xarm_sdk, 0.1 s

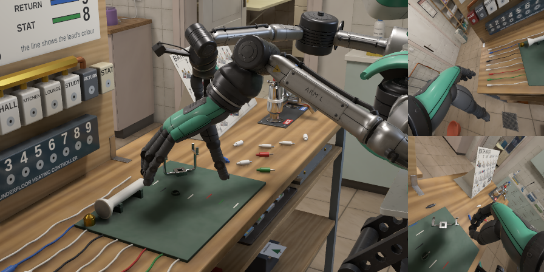R 551 19 206, 0 0 -100, 35 -93 0, 13, tips 15 33 124, 24 60 125, 7 61 125, -10 43 57, -22 42 51. L 312 493 274, 1 0 -100, -88 -47 -1, 96, tips 15 12 123, 21 -106 124, 4 -106 125, -13 -107 122, -28 -104 102. Base. Camera -101 1178 648, 45 -81 -36, -87 -49 0
right.set_servo_cartesian([551.3, 19.2, 205.9, 179.9, 0.0, 20.8])
right.set_gripper_position(112)
right.move_thumb(15.4, 32.6, 124.1)
right.move_index(24.1, 59.7, 124.9)
right.move_middle(6.8, 60.8, 125.4)
right.move_ring(-10.4, 42.5, 56.5)
right.move_little(-21.6, 41.7, 51.5)
left.set_servo_cartesian([311.7, 492.6, 274.0, -179.5, -0.2, -61.7])
left.set_gripper_position(850)
left.move_thumb(15.0, 12.0, 123.1)
left.move_index(21.1, -105.7, 124.2)
left.move_middle(4.0, -106.2, 125.3)
left.move_ring(-12.5, -106.9, 121.5)
left.move_little(-28.1, -104.4, 102.2)
base.move(0.0, 0.0, 0.0)

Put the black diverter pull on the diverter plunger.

right.set_servo_cartesian([551.5, 20.5, 205.8, 179.9, 0.0, 20.8])
right.set_gripper_position(0)
right.move_thumb(16.1, 39.5, 122.1)
right.move_index(23.4, 56.2, 123.9)
right.move_middle(6.4, 57.8, 123.9)
right.move_ring(-10.6, 42.8, 56.4)
right.move_little(-21.1, 41.6, 51.4)
left.set_servo_cartesian([311.9, 493.7, 273.4, -179.5, -0.3, -61.7])
